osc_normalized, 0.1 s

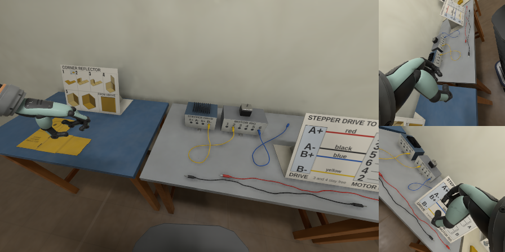R 246 -448 333, 0 0 -100, 100 -1 0, 14, tips 14 21 91, 14 58 92, 5 37 62. L 327 321 333, 0 0 -100, -57 82 0, 14, tips 14 -21 90, 15 -58 91, 5 -37 62. Base. Camera 103 3 599, 70 3 -71, 4 -100 0

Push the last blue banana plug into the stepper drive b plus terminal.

[0.000, 0.002, 0.001, 0.000, 0.000, 0.000, 0.65, 0.000, 0.000, 0.000, 0.000, 0.000, 0.000, 0.000, 0.000, 0.000, 0.000, 0.002, -0.001, 0.000, 0.000, 0.000, 0.65, 0.000, 0.000, 0.000, 0.000, 0.000, 0.000, 0.000, 0.000, 0.000, 0.025, -0.031, -0.085]
